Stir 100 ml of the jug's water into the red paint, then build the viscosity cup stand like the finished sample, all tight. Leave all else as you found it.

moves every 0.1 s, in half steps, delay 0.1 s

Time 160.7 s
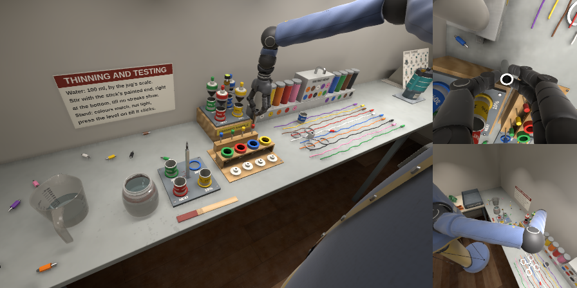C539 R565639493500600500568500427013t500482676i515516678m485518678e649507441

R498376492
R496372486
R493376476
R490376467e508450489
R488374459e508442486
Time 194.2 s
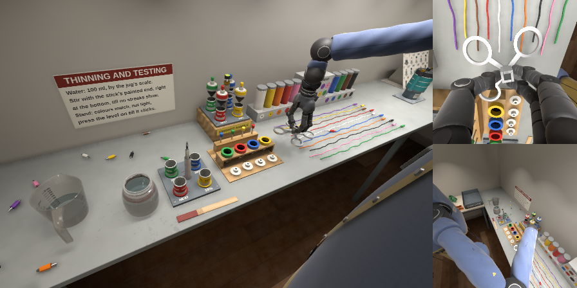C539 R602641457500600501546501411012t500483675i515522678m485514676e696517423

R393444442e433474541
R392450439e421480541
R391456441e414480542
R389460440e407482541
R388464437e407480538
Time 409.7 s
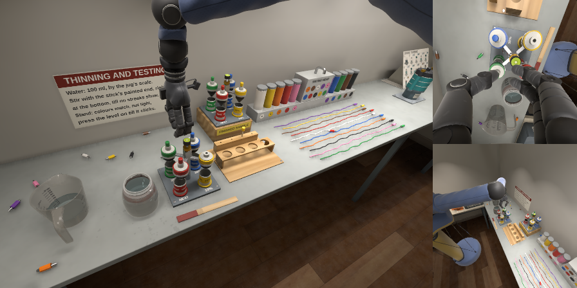C539 R472611396500600500551500414024t500476677i515523678m485522678e574488393

R475540480500510500500
R491530491
R500514496
R500502496
hold
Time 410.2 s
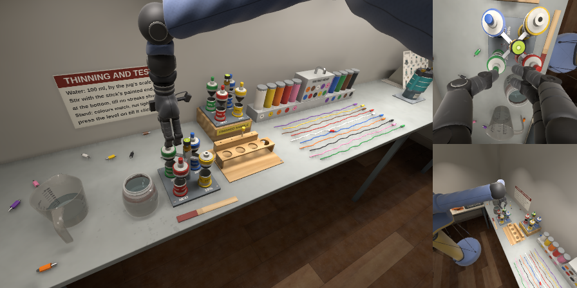C539 R469618393500600500547500412024t500476677i515523678m485522678e569493393

hold
hold
hold
R501506498500502500500
R501514498
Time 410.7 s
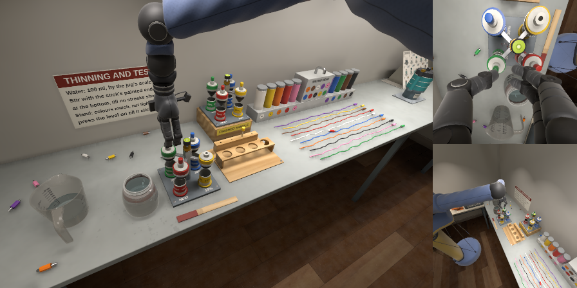C539 R469618393500600500547500412024t500476677i515523678m485522678e569493393

R501518498
R499516497
R499514497
R502516496
R503516495
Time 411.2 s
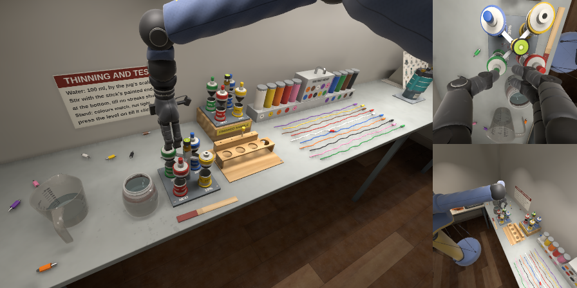C539 R468621394500600501547501412022t500478676i515523678m485522678e569495394

Rt500498501
Rt500497502
hold
R503512495
R503500495t500496502
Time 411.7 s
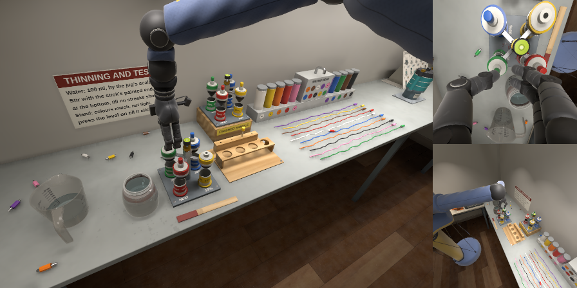C539 R468622394499600502547502412022t500478675i515523678m485522678e569495394

R503488495e503492499
R506474489t500496502
R515462476t500499501
R536466447t500501500
R554480418t500502499
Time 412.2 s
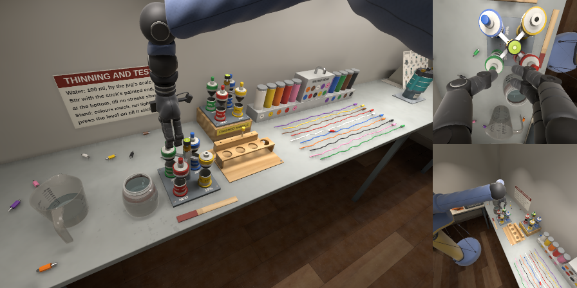C539 R472616389500600500547500412026t500474678i515523678m485522678e573492393

R562490411t500502499e546498504
R554498420e541498504
R533510447498500499500
R514520474
R502514492
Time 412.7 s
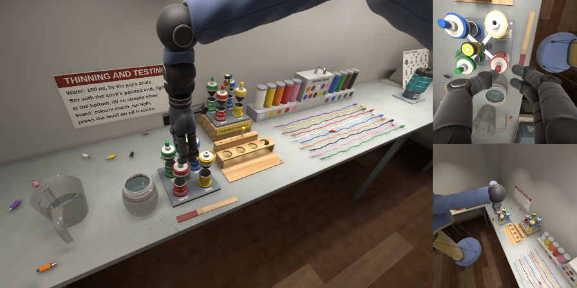C539 R483617372500600500547501412025t500476677i515523678m485522678e580492394

R502504496
R502498496
hold
R500498496
R502506496
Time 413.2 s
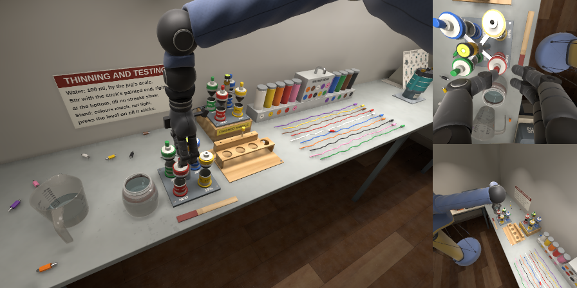C539 R483618372500600500547500412025t500476677i515523678m485522678e581493394

R502516496
R502520496
R499518497
R499516497
R502520496
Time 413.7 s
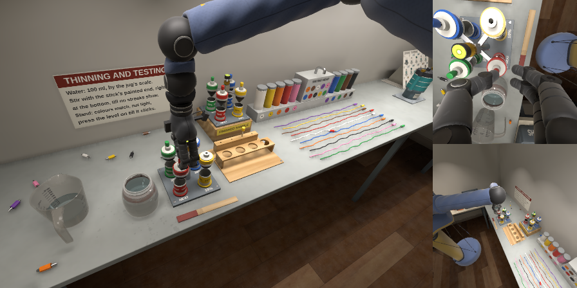C539 R483621372500600501547501412022t500478676i515523678m485522678e580495395

hold
Rt500497502
Rt500496503
Rt500495503
hold
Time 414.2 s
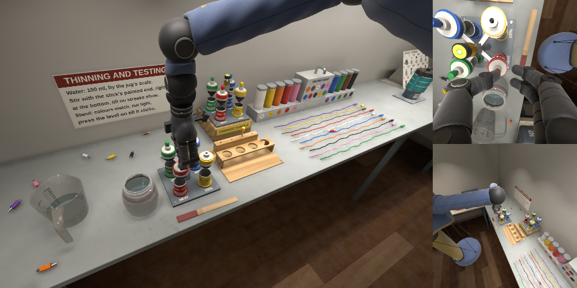C539 R483622373499600502547502412020t500480675i515523678m485522678e580495395

R503506495t500500501i500496499m500497499
R503498495t500506499i500492498m500493498
R503498495t500513496i500487496m500488496
R502496496t500496502i500502501m500502501
R504484500t500491503
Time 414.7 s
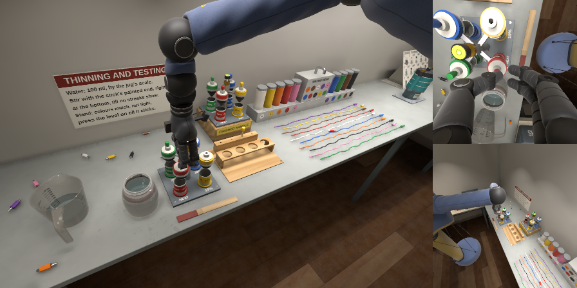C539 R484622373500600500547500412005t500487673i515514676m485514675e581495395

R510468510500502500500t500488504e523482499
R531452539500508500500e551476498
R552444571500514500500t500499500e574482497
R566462592500516500500t500501500e583496497
R570488597500518500500e581510498
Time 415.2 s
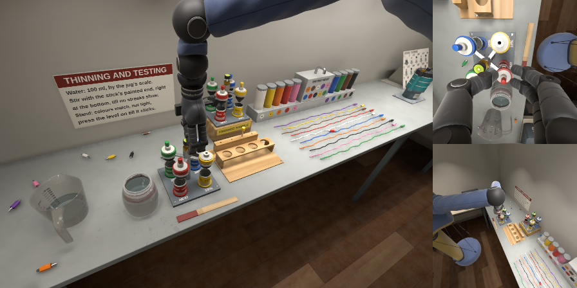C539 R494612386499600500539500408023t500476677i515521678m485521678e595491394

R569512599500518500500e569524499
R568526598501518498500e560526498
R569530599501518498500e554526497
R569524599503518499500e552524496
R570524597503518499500e548524496
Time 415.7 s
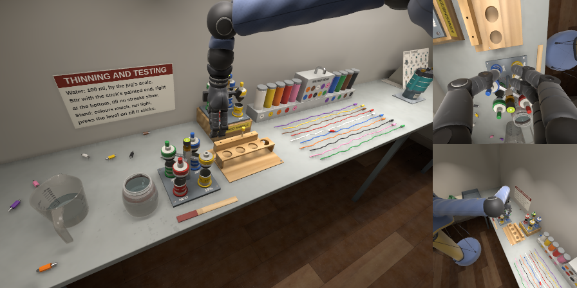C539 R512618414500600499523499403022t500477677i515521678m485521678e612496393

R571524595503518499500e536524497
R570524597503518499500e531520496
R569524599502518501500e526524498
R569524599502518501500e516524500
R569526596503518499500e506522501
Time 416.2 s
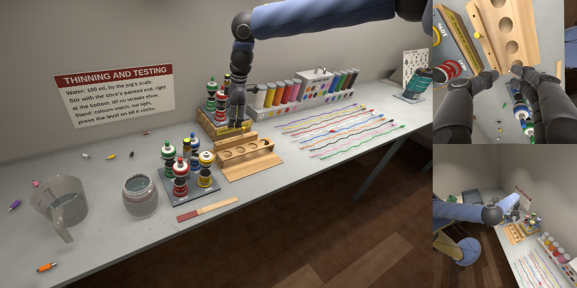C539 R531625440499600499507499400022t500477677i515521678m485521678e621501392

R563528589503516499500e501524503
R556530578503514499500e491520504
R533530548503510499500e488522505
R512526516e488522505
R499516497e489510503
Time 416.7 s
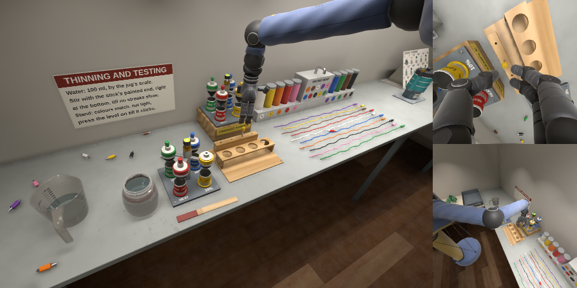C539 R543634457500600499496499400022t500477677i515521678m485521678e620506393

R498508495e492508502
hold
hold
hold
R500510496
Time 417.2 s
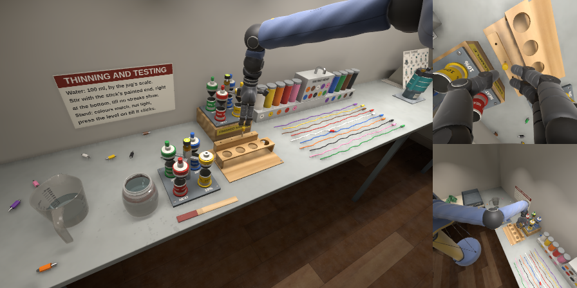C539 R543635457500600500496500400022t500477677i515521678m485521678e620506393

R500524496
R500536496
R500540496
R500532496
R500518496
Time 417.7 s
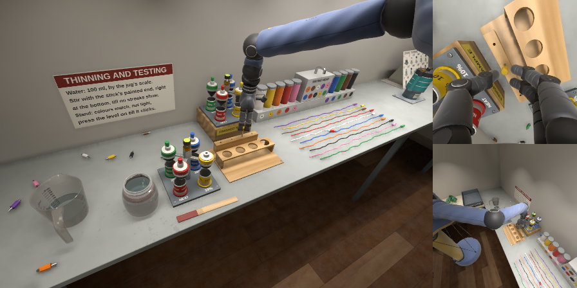C539 R543645457500600499496500400022t500477677i515521678m485521678e618510393

R499506497
R499502497
R500500496
hold
hold
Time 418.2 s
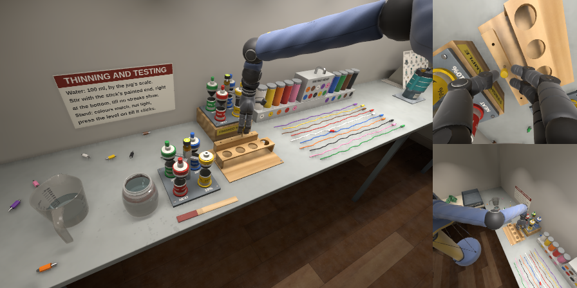C539 R543646457500600500496500400022t500477677i515521678m485521678e618511393

hold
Rt500506500i500495500m500496500
hold
Rt500506500i500494500m500495500
Rt500506500i500494500m500495500
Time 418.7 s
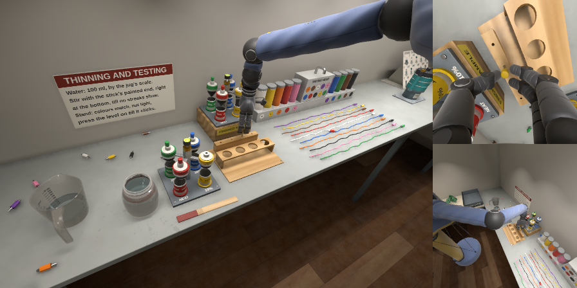C539 R543646457500600500496500400013t500482677i515517678m485518678e618511393

Rt500501500i500494500m500495500
Ri500499499m500495500
Ri500500499m500495500
Rm500495500
Rm500495500
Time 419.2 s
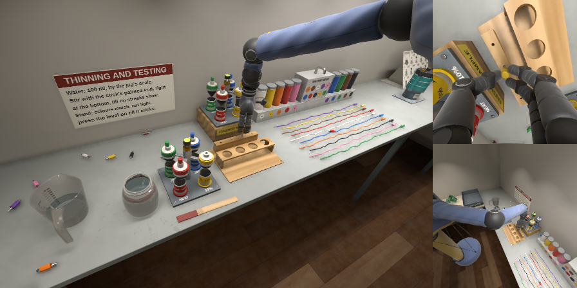C539 R543646457500600500496500400008t500482677i515515678m485511678e618511393

Rt500504498i500497499m500499499
Rt500509497i500493498m500497498
Rt500514494i500490496m500494496
R499484497t500514494i500489496m500493497
R500462496
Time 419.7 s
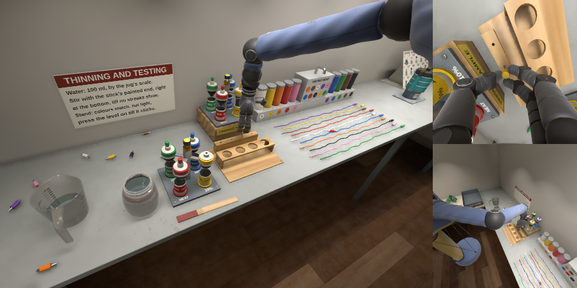C539 R543646457500600500496500400001t500486676i515515678m485504675e618511393

R494434486t500512495i500488496
R482410465i500488495e512466495
R466412441t500510496e507462495
R448430420t500510496i500487495e499472497
R439448406i500486495e491482500
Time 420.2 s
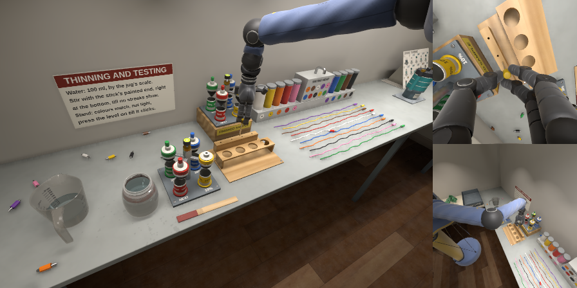C539 R536627446500600501496501400000t500487676i515515678m485502674e623503392

R437452402m500499500e486482501
R438452401e483484502
R438452401e476480503
R439452399
R436450400
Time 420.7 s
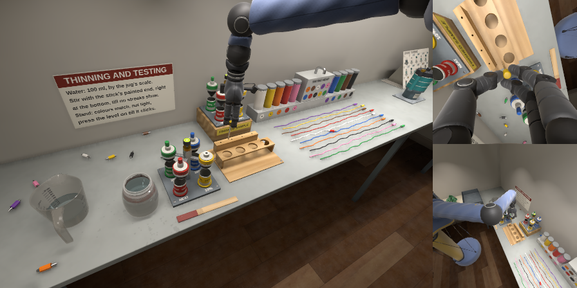C539 R520615421500600501496501400000t500487676i515516679m485502675e619497392

R436452400t500510496i500485494m500498499
R436454400e459478505
R438454401e452458501
R441454407e445446497
R455470428e454462498
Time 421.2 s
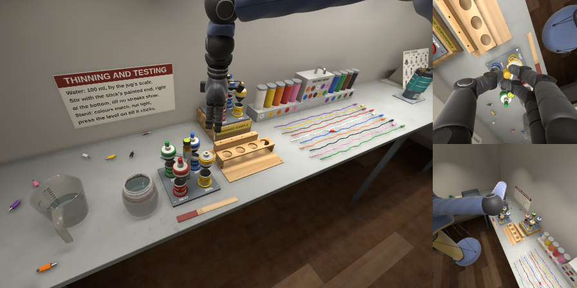C539 R504604396500600501496501400000t500487676i515516679m485501674e606487392

R476494460e477490501
R492510485e494508503
R500512496499500502500t500506498i500487495m500502501
R500506496t500502499i500490496m500504502
Rt500503499
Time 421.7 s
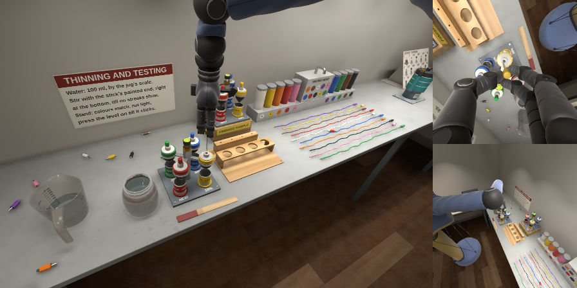C539 R501605391500600500496500400000t500486676i515515678m485503675e603486392

hold
Ri500491497
hold
R502498501495500502500
R501498507486500504500
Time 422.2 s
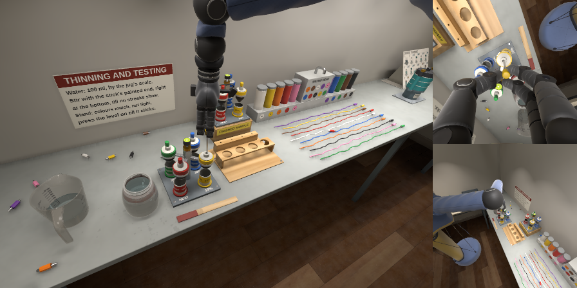C539 R500605391499600499496499400002t500485677i515515678m485505676e604486392

R501498507485500503500
R500498504490500501500
R501502498
R500504496
R500506496
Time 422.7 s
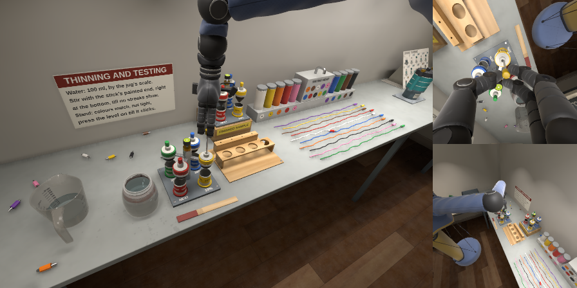C539 R501606392498600491497491400002t500485677i515515678m485505676e605489393

R500506496
R501504498
Rt500506498i500490496m500499500
Rt500507497i500489496m500498499
Rt500509497i500488496m500497499
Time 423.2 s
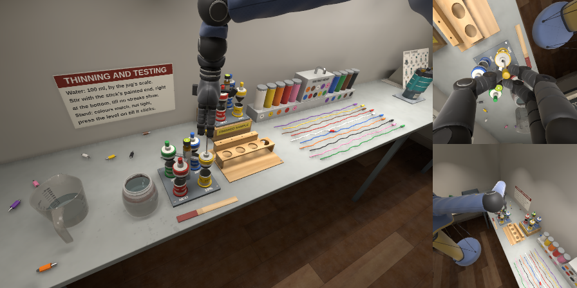C539 R501606392498600491497491400001t500486676i515514678m485504676e605489393

Rt500510496i500487495m500497498
R500500496t500512495i500486494m500496498
R498496495t500511496
R498490495i500485494
R497488496t500509497i500487495m500501500
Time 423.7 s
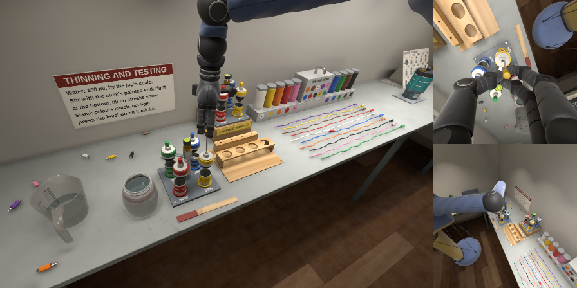C539 R500606392498600491497491400000t500487676i515515678m485501674e605489393

R497488496t500504498i500490496m500503501
Rt500503499m500504502
hold
Ri500491497
Rt500505498
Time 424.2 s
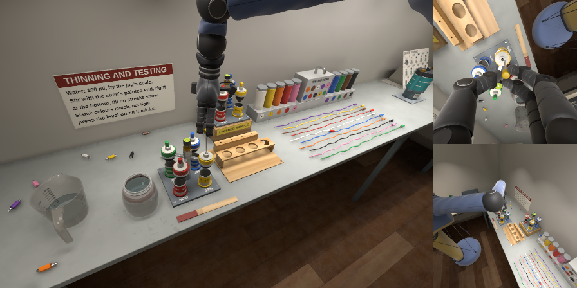C539 R500605392498600491497491400002t500485677i515514678m485505676e605488393

R502496496504500502500
R506496497506500506500
R508496498506500506500
hold
R499500497
